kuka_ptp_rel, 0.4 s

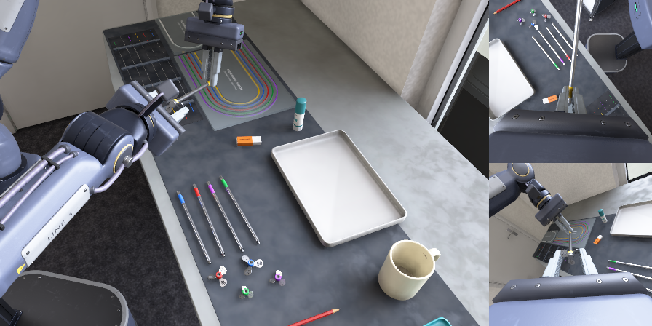R joints 3 64 67 90 -53 25 -161, 457 238 286, 10 90 -43, 79 -33 -51, 35. L joints 42 31 24 66 -8 88 -116, 476 408 216, -4 -42 -90, -99 11 0, 7. Torso joints 524. Camera 690 -293 777, -12 65 -75, 98 20 1

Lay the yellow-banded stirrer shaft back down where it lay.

R: GRIP(50.0)
L: GRIP(0.0)
